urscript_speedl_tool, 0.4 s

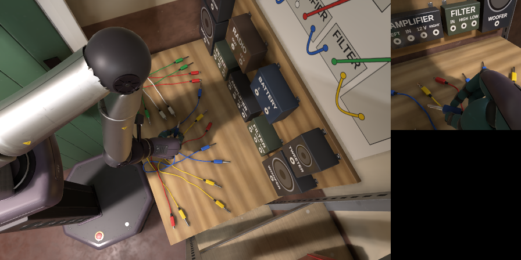R -38 818 250, 18 76 62, 96 1 -29, 1, tips 16 36 125, 16 59 126, 7 45 63, -10 43 56, -22 42 51. Base. Camera 892, 4 95 30, 100 -4 0

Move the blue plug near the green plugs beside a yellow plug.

speedl(in_tool([-0.011, 0.043, -0.002, -0.46, 0.01, 0.55]), a=5)
rq_move(255)
set_thumb([0.000, 0.000, 0.000])
set_index([0.000, 0.000, 0.000])
set_middle([0.000, 0.003, -0.001])
set_ring([0.000, 0.000, 0.000])
set_little([0.000, 0.000, 0.000])
set_base([0.000, 0.000, 0.000])
